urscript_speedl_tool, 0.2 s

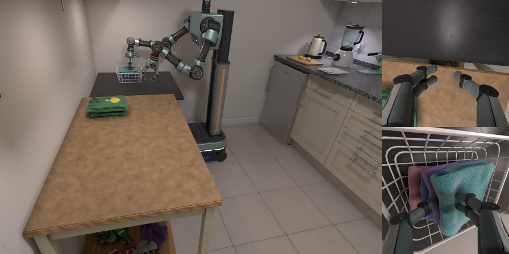R -525 585 2035, -2 92 -39, 21 -38 -90, 37, tips 0 -27 145, 12 26 146, -12 27 146. L -276 515 1553, -29 95 7, 94 27 22, 31, tips 0 24 145, 12 -24 146, -12 -23 146. Base. Camera 632, 3 50 87, 100 -5 0

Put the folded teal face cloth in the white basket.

speedl(in_tool([0.001, -0.004, 0.002, 0.17, 0.01, -0.01]), a=5) # right
rq_move(141) # right
set_thumb([0.000, -0.015, -0.001]) # right
set_index([0.000, 0.024, 0.001]) # right
set_middle([0.000, 0.001, 0.000]) # right
speedl(in_tool([0.000, 0.000, 0.000, 0.00, 0.00, 0.00]), a=5) # left
rq_move(194) # left
set_thumb([0.000, 0.000, 0.000]) # left
set_index([0.000, 0.000, 0.000]) # left
set_middle([0.000, 0.000, 0.000]) # left
set_base([0.000, 0.000, 0.00])
